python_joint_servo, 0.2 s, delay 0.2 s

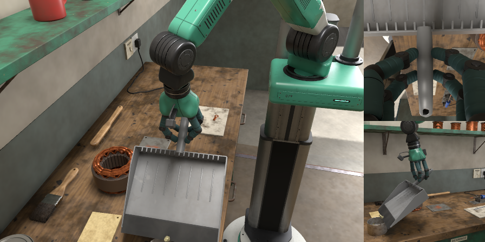R joints 38 41 91 -9 59 56, 422 -326 242, -23 0 -97, 3 -100 -1, 15, tips 19 -14 146, 18 17 146, -18 16 146, -18 -14 145. Torso joints 938. Camera 1055 -160 724, -80 -21 -56, -24 97 -3
arm.servo_j([0.662, 0.707, 1.587, -0.159, 1.036, 0.976])
arm.gripper.move(0.015)
arm.move_thumb(0.019, -0.014, 0.146)
arm.move_index(0.018, 0.017, 0.146)
arm.move_middle(-0.018, 0.016, 0.146)
arm.move_ring(-0.018, -0.014, 0.145)
torso.move(0.938)

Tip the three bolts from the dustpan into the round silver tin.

arm.servo_j([0.546, 0.908, 1.080, -0.250, 1.574, 1.052])
arm.gripper.move(0.000)
arm.move_thumb(0.019, 0.016, 0.128)
arm.move_index(0.018, -0.025, 0.118)
arm.move_middle(-0.018, -0.027, 0.118)
arm.move_ring(-0.018, 0.025, 0.119)
